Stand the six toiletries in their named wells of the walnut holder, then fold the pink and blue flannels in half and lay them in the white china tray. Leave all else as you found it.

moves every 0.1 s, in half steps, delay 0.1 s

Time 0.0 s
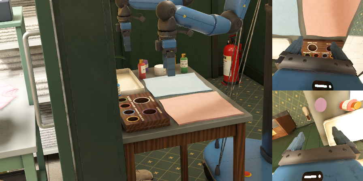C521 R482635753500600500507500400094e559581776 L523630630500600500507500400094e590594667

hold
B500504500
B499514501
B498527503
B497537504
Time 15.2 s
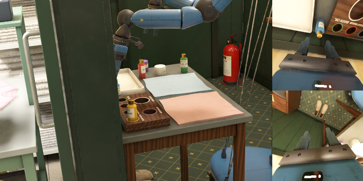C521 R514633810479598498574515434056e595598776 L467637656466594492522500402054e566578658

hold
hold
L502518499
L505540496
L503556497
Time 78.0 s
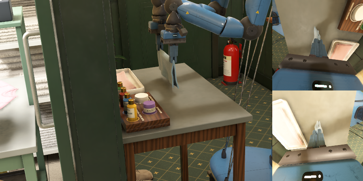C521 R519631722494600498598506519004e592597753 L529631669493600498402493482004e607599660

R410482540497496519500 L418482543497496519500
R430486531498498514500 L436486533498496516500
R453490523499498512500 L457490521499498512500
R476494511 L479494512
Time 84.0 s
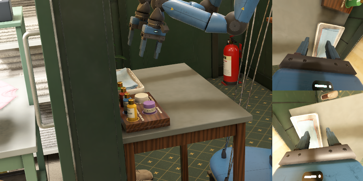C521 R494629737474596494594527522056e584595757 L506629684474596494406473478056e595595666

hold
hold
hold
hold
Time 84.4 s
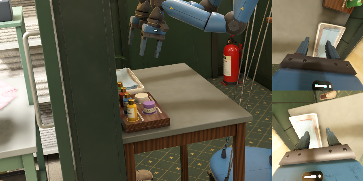C521 R494629737475597494594526522056e584595757 L506628684475597494406474478056e595595666

hold
hold
hold
hold
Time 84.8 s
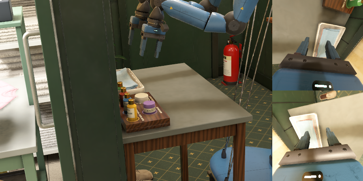C521 R494629737475597494594526522056e584595757 L506628684475597494406474478056e595595666

done
